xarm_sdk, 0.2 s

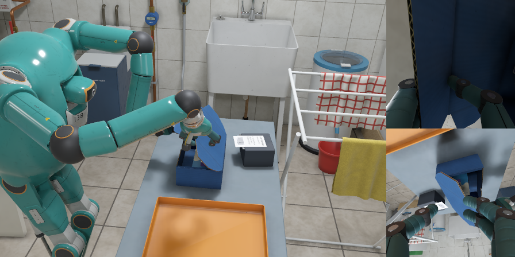R 582 -180 231, 14 56 -81, -97 25 1, 38, tips 0 -28 145, 12 27 146, -12 27 146. L 539 25 189, 97 -1 25, 25 -1 -97, 0, tips 0 3 142, 12 -12 149, -12 -12 149. Base. Camera 652 -1233 902, -8 86 -51, 99 10 2
right.set_servo_cartesian([582.2, -180.4, 231.4, 179.5, 35.5, -104.6])
right.set_gripper_position(257)
right.move_thumb(0.0, -28.1, 145.5)
right.move_index(11.5, 27.0, 146.2)
right.move_middle(-11.5, 27.1, 146.4)
left.set_servo_cartesian([538.7, 25.1, 188.8, -75.7, -0.6, -90.9])
left.set_gripper_position(0)
left.move_thumb(0.0, 3.2, 142.3)
left.move_index(11.5, -11.9, 148.8)
left.move_middle(-11.5, -12.2, 148.9)
base.move(0.0, 0.0, 0.0)

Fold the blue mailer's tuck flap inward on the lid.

right.set_servo_cartesian([582.4, -180.4, 230.8, 179.4, 35.5, -104.7])
right.set_gripper_position(258)
right.move_index(11.5, 27.4, 146.3)
right.move_middle(-11.5, 27.5, 146.4)
left.set_servo_cartesian([539.1, 25.0, 188.3, -75.5, -0.6, -90.8])
left.set_gripper_position(20)
left.move_thumb(0.0, 6.8, 142.3)
left.move_index(11.5, -14.4, 147.7)
left.move_middle(-11.5, -14.7, 147.9)
base.move(0.2, 0.0, 0.0)
